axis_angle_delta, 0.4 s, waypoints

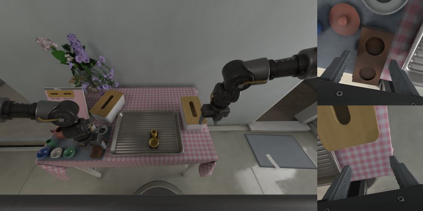R 451 -257 162, 0 0 -100, 4 -100 0, 68. L 364 340 44, 0 0 -100, 3 -100 0, 70. Base. Head 0 50. Camera 127 0 679, 64 0 -77, 0 -100 0

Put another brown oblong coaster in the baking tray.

right position: 0.0 0.0 -0.1
left position: 0.0 0.0 0.0; gripper: 3.2
base: 0.0 0.0 0.0
head: 0.1 0.0
